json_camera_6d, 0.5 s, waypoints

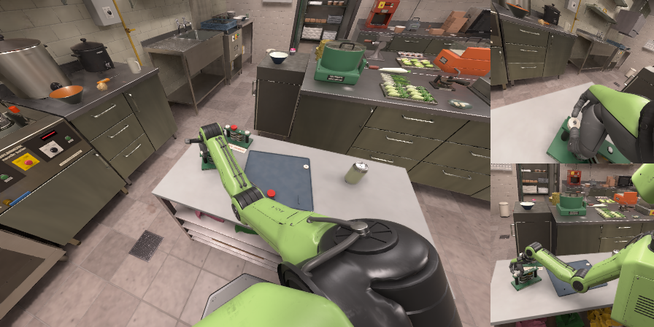R -204 -48 783, -21 69 70, -27 -73 63, 9, tips 11 31 107, 19 63 109, 7 45 63, -10 43 56. Head -28 49. Camera 634, 0 -66 -75
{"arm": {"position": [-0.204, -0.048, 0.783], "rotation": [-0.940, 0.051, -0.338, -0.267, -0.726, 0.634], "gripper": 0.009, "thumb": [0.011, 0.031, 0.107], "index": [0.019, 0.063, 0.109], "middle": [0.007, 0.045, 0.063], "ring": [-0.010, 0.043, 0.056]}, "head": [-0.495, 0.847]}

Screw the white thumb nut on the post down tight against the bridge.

{"arm": {"position": [-0.204, -0.048, 0.783], "rotation": [-0.938, 0.058, -0.341, -0.274, -0.725, 0.632], "gripper": 0.000, "thumb": [0.025, 0.054, 0.091], "index": [0.023, 0.040, 0.094], "middle": [0.007, 0.045, 0.063], "ring": [-0.010, 0.043, 0.055]}, "head": [-0.494, 0.847]}
